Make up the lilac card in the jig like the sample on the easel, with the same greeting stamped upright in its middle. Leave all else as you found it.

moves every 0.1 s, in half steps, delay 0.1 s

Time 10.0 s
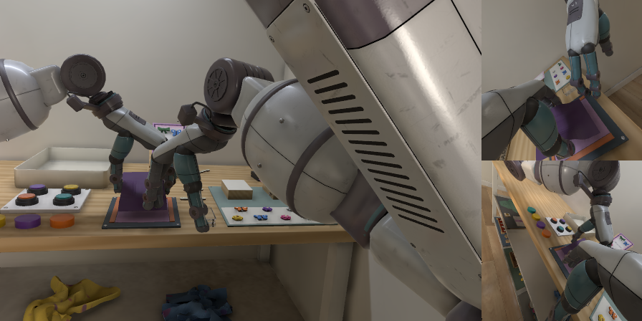C511 R474554404500600500426500567119t521486652i530630654m506630655e557534301 L452554440498599510402500478076t522491654i530394655m506395655e328533388

R476518517 L501536491474498492500t500499500
R471522519 L501542491476498492500
R476516517 L501530497488498496500
R484508510 L502518499
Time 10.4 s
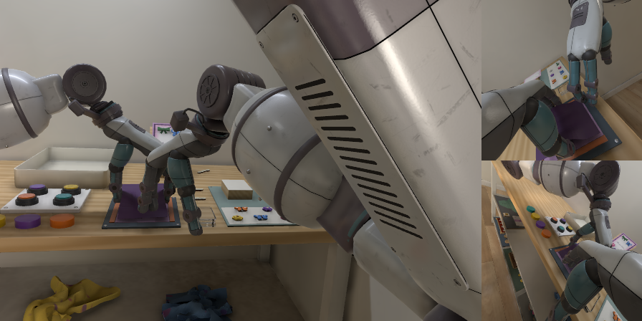C511 R470557407500600500426500567119t521486652i530630654m506630655e553538305 L452561438502600497403501477076t522491654i530394655m506395655e328535386

R495504504501500502500
hold
hold
hold
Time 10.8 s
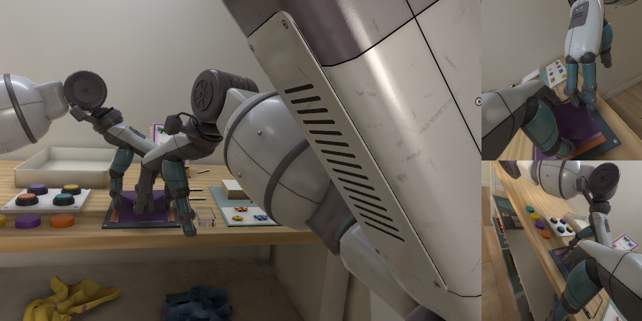C511 R469558407499600500426499567119t521486652i530630654m506630655e552538305 L453562438502600496403501476076t522491654i530394655m506395655e329536385

R489510510 L498500501500504500500
R479522518 L498500501500506500500
R480528516
R492526507
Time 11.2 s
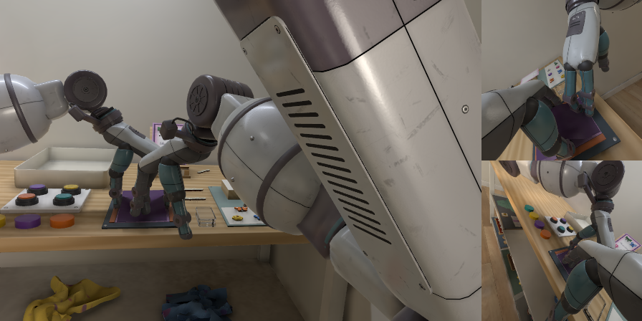C511 R466561410499600500426499567119t521486652i530630654m506630654e550540306 L452562438501600496402501479076t522491654i530394655m506395655e328535386

R500516500
hold
hold
hold
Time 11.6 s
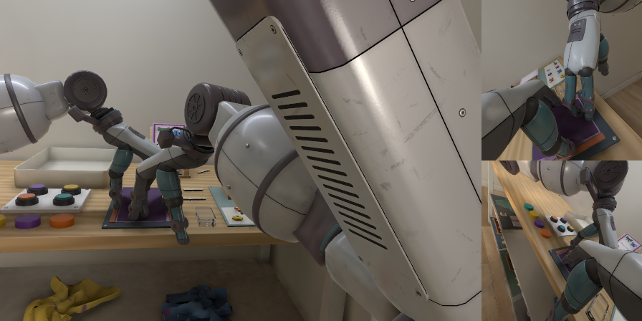C511 R466563410499600502426498567119t521486652i530630654m505631654e549541306 L452562437501600496402500479074t522490654i530395655m506395655e328535386

Rm501498501
L501498502
hold
hold
